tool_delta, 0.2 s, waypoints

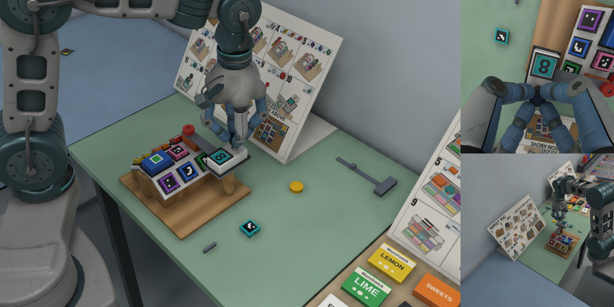R 4 585 699, 1 100 0, -20 0 98, 17, tips 0 -18 157, 18 0 157, 0 18 157, -17 0 157. Base. Camera 747, -1 67 74, 100 1 0

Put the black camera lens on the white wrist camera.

R500500510500500500485t500509496i486500493m500486493r515500493 B500500500
